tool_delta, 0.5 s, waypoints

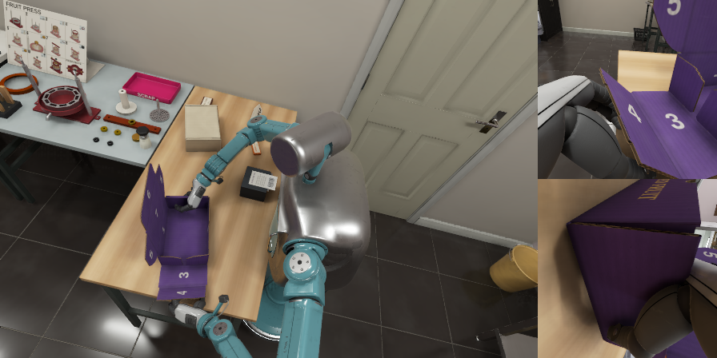R -189 1042 651, -74 67 -3, 5 0 -100, 4, tips 15 29 122, 20 47 123, 5 49 123. L -92 1046 306, -8 70 71, 99 0 11, 55, tips 15 -12 124, 21 -82 125, 4 -82 126. Base. Camera 1070, 13 77 62, 99 -16 0

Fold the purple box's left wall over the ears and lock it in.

R508498509500497500496t503526490i499483490m499493496 L536492506500500528499t500500500i500501500m500499499 B500500500
